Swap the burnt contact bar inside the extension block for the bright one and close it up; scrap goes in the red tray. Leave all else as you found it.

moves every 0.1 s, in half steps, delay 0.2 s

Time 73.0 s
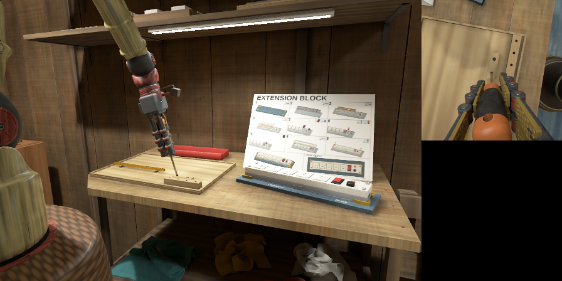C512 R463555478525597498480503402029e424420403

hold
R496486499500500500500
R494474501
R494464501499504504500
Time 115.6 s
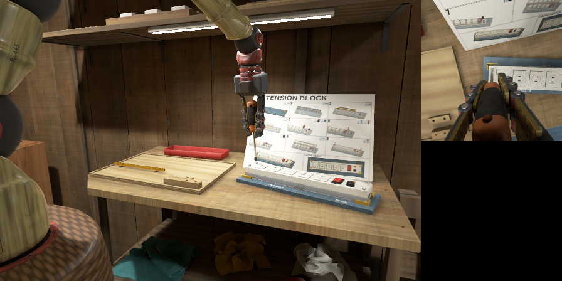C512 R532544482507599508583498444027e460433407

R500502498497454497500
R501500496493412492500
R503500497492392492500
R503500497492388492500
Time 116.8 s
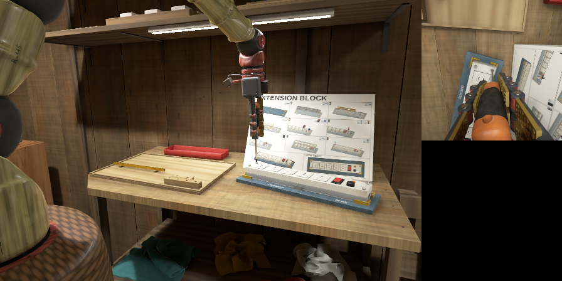C512 R534545483507599507513492599027e461434408

R498502500492388490500
R498502500492388492500
R498502502492388492500
R498502500492388492500
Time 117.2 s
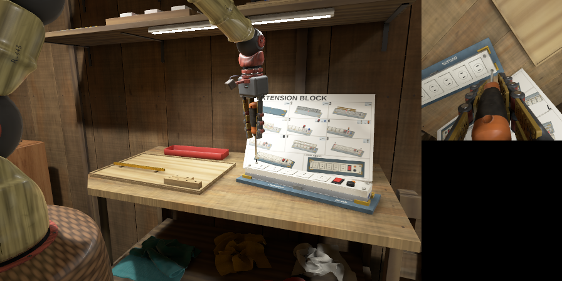C512 R534545483508599508443498582027e461434408

R496502499492388490500
R496502499492388490500
R494502499492388490500
R497502497492388492500
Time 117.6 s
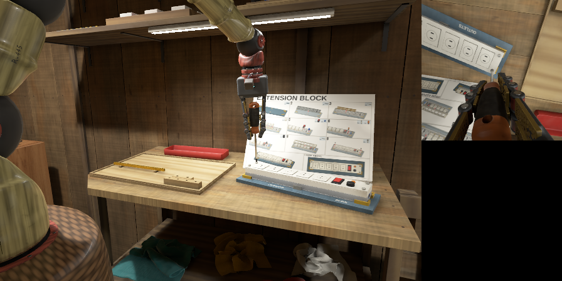C512 R533545484508599508400507501027e461434409

R497502497492388492500
R497502495492390492500
R495502495492390490500
R495502495492388490500
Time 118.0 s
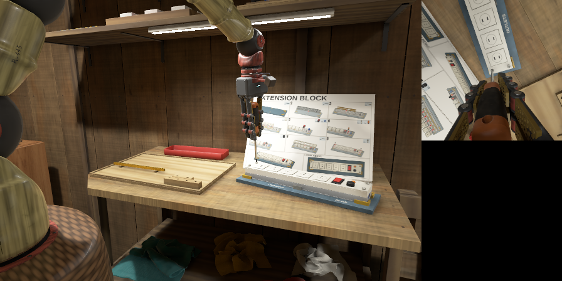C512 R533545484507599508433510426027e461434409

R497502495492388490500
R499502494492388492500
R499502494492388492500
R499502494492396490500
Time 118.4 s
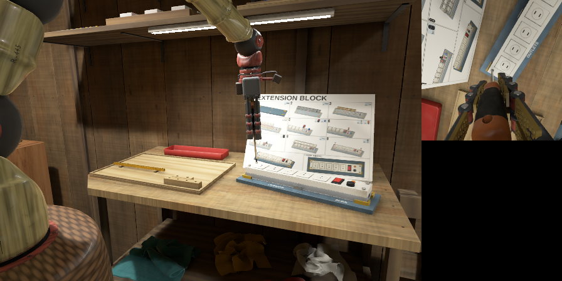C512 R532545483507599508511507401027e460434408

R499502496495434493500
R500502498498476498500
R500502498
hold
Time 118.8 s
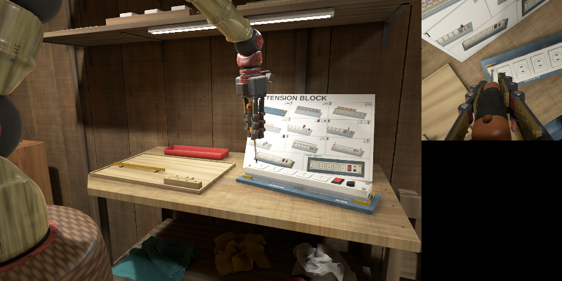C512 R532545483507599507558502419027e460434408

R498500498
R498492498502506500500
R498484498502518500500
R498484498505554503500
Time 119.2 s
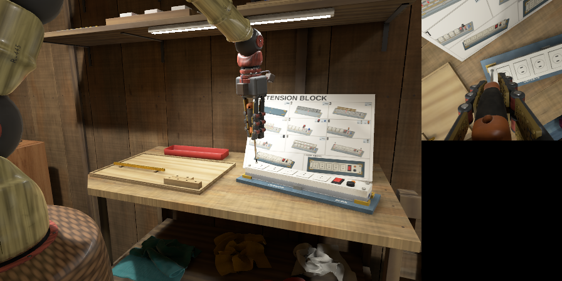C512 R532545483507599507557502418027e460434408

R498488498507592506500
R498494500508610508500
R500496502508614510500
R502496500510614510500
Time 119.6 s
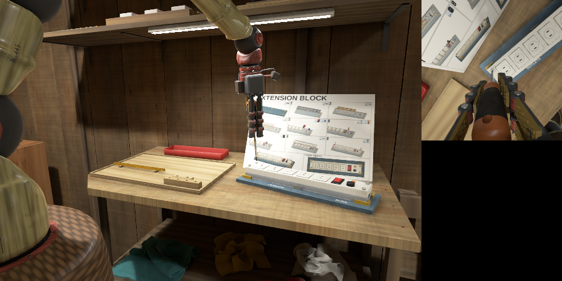C512 R532543483508599507502507400027e459433407

R502496498510614508500
R502496498508614508500
R502496498508614508500
R502496498508614508500
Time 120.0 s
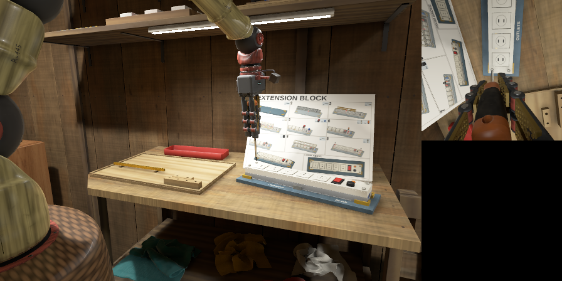C512 R533543484507599508425511434027e460433408

R502498498508614510500
R503496497510614510500
R503496497510614508500
R501496494508614508500
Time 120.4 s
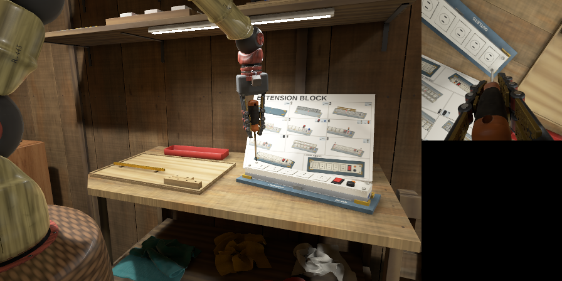C512 R533543484507599507401506514027e460434408

R499496494508614510500
R499496494508614508500
R501496494508614508500
R499498496510614508500
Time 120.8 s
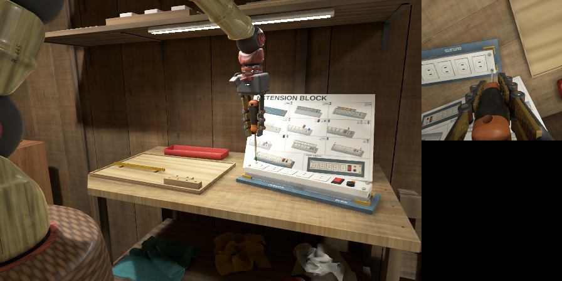C512 R534543483508599507446498584027e460433408

R499498496510614508500
R497496493510614510500
R497496495508614510500
R497496495508616508500
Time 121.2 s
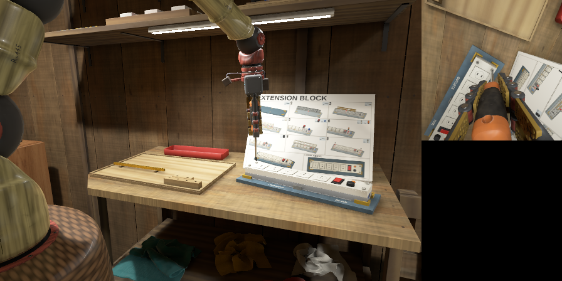C512 R534543482507599507529491595027e460433407

R497496497508608508500
R497496497505566505500
R498496498502524500500
hold
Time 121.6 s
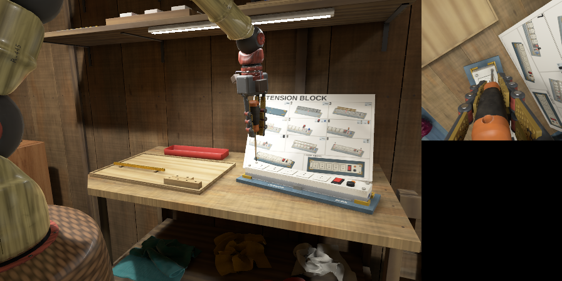C512 R533543482507600507585490552027e460433407

hold
R498504498
R500512498500492500500
R502510498497452497500
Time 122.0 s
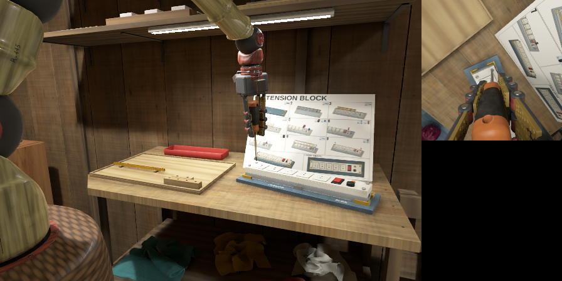C512 R533544482508599507586490551027e460433407

R502502498493408494500
R502500498492388492500
R502500500492384492500
R500500500492384492500
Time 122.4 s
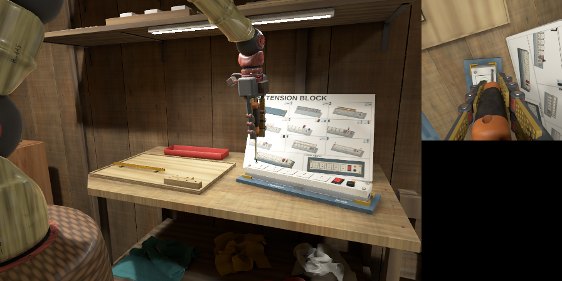C512 R534545482507599507554490583027e461434408

R500500502492384492500
R498500502492384490500
R498500502492384490500
R498500502492382492500
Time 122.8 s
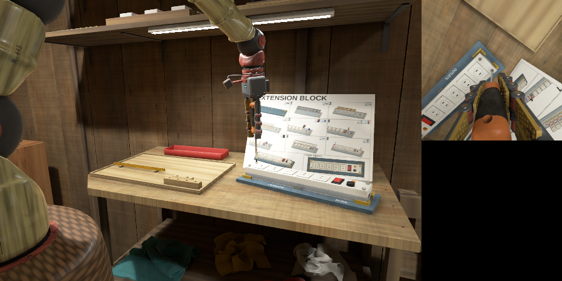C512 R534545483507599507471495596027e461434408

R498500502490382492500
R496500501492384492500
R496500499492384490500
R494502499492384490500
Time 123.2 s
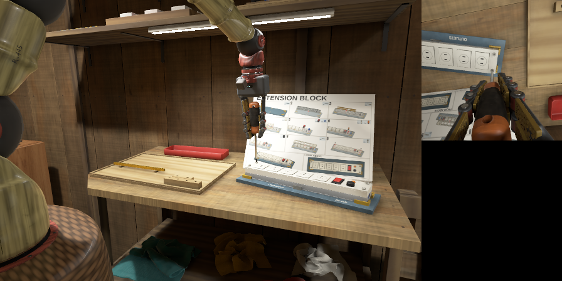C512 R534545484507599507405505530027e461434409

R495502497492384492500
R495502497492382492500
R495502497490382492500
R495502497490384490500
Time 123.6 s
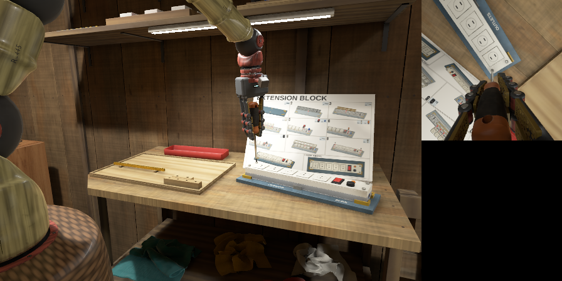C512 R533545484507599508416510446027e461434408

R497502495492384492500
R497502493492384492500
R497502493492384492500
R497502493492384490500
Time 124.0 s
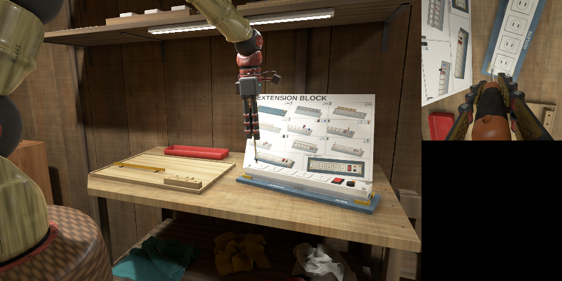C512 R532545484507599508487508401027e460434408

R499500494492392492500
R499492496495434495500
R499484496500490500500
R497482497503550503500
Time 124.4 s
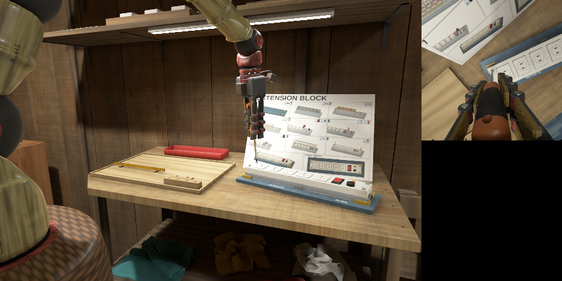C512 R532545483507599507555502416027e460434408

R498488500507592508500
R500496502508610508500
R502498502508612508500
R502496500508614508500
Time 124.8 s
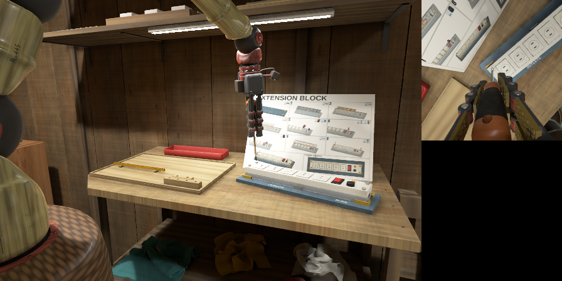C512 R532543483507599507501507400027e460433408

R502496498510614508500
R502496498510614508500
R502496498508614508500
R502496498508614510500
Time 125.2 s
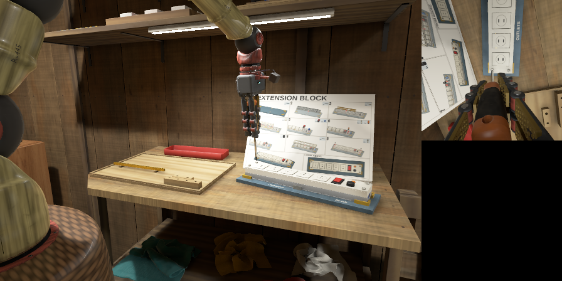C512 R533543484507599508425511435027e460433408

R503496497508614510500
R503496495508614508500
R503496497508614508500
R501496496510614508500
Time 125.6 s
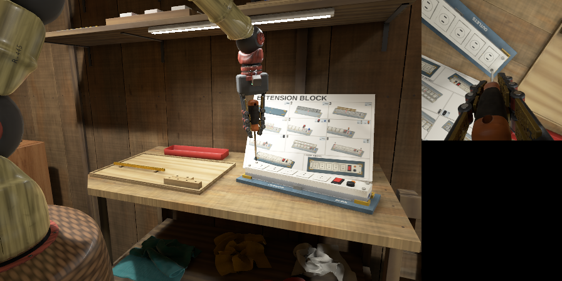C512 R533543484507599507401506514027e460434408

R501496494510614508500
R499496494508614508500
R499498494508614510500
R499498494510614508500
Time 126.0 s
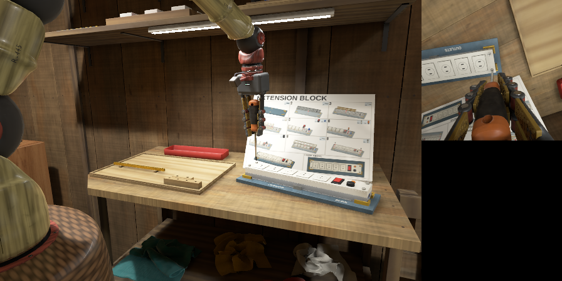C512 R534543483508599507446498584027e460433408

R499496494510614508500
R497496493508614508500
R497496495508614510500
R497496497510614510500
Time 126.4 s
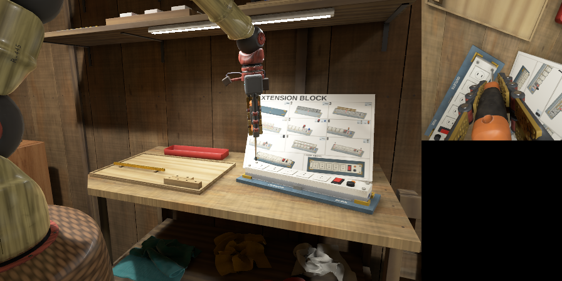C512 R534543482508599507529491595027e460433407

R497496497508608508500
R497496495505568505500
R498496498502524500500
hold
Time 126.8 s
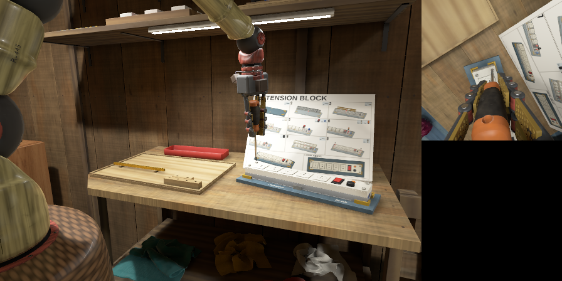C512 R533543482507600507585490552027e460433407

R498496498
R498498498
R498504498
R500510498500492500500
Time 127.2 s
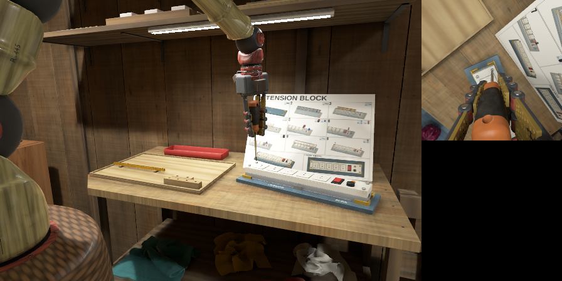C512 R533543482508599507586490551027e460433407

R502508498497452497500
R502502498493410494500
R502500500492390492500
R500500500492384492500
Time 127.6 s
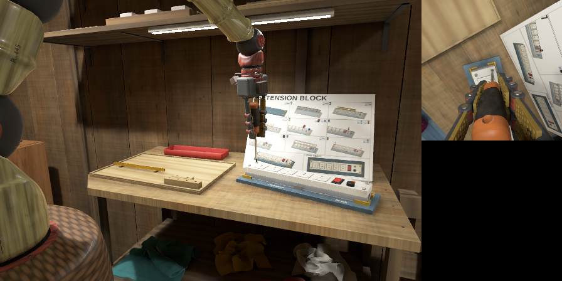C512 R534545482508599507563490577027e461434408

R500500500492384492500
R500500500492384492500
R500500502490384492500
R498500502490384492500
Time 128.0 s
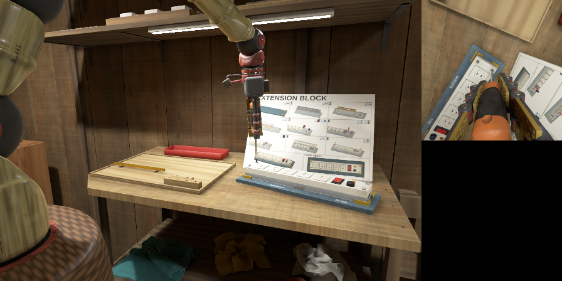C512 R534545483508599508482494598027e461434408

R498500502490384492500
R496500499492384492500
R496500499492384492500
R496500499492384492500
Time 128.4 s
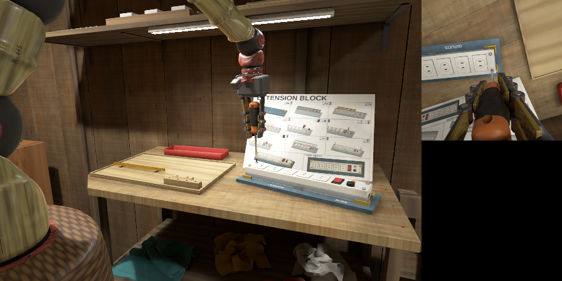C512 R534544484508599507419502559027e461434408

R494500499490384492500
R494500499490384490500
R495500497492384490500
R495500497492384492500
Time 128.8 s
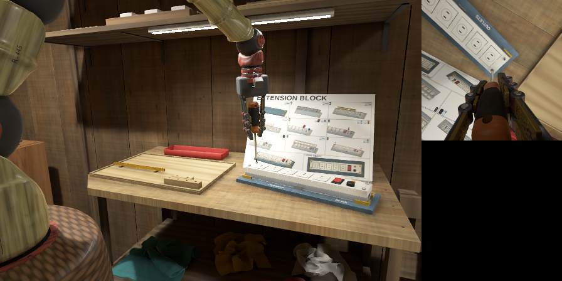C512 R533544484508599508403509476027e461434408

R497500495490384492500
R497502495490384492500
R497502495492384492500
R497502493492386490500
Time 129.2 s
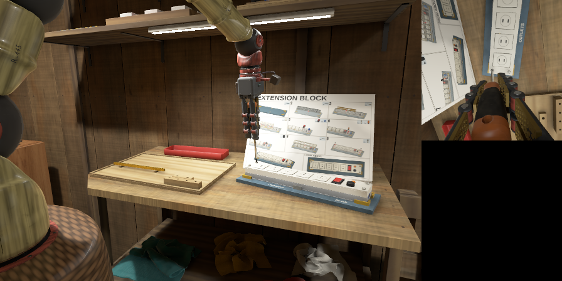C512 R532545484507599507467509406027e460434408

R497502493492386490500
R497500493492392492500
R499492496495436495500
R498484498500492500500
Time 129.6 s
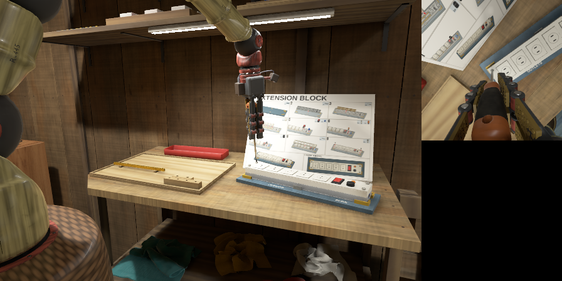C512 R532545483507599507549503413027e460433408

R498482498505550505500
R498488500507592508500
R500494500508610508500
R502496502508614508500
